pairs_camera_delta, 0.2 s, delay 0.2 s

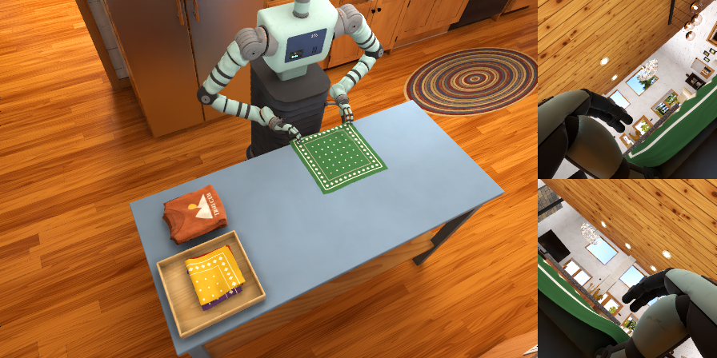R 126 -172 1635, 55 83 11, 39 -14 -91, 55, tips 13 5 104, 18 73 105, 3 73 105. L 372 -267 1708, 13 99 -1, -12 3 99, 56, tips 13 -5 105, 18 -74 105, 3 -73 106. Base. Camera 2098, 3 -57 -82

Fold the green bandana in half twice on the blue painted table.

R: position x=-1 y=-6 z=-7 grip=+1 index index_x=+0 index_y=+0 index_z=+0 middle middle_x=+0 middle_y=+0 middle_z=+0 | L: position x=-1 y=-6 z=-6 rotation rx=-0.1 ry=+0.0 rz=+0.0 grip=-1 thumb thumb_x=+0 thumb_y=+0 thumb_z=+0 index index_x=+0 index_y=+0 index_z=+0 middle middle_x=+0 middle_y=+0 middle_z=+0 | base forward=+0 left=+0 turn_left=+0.0
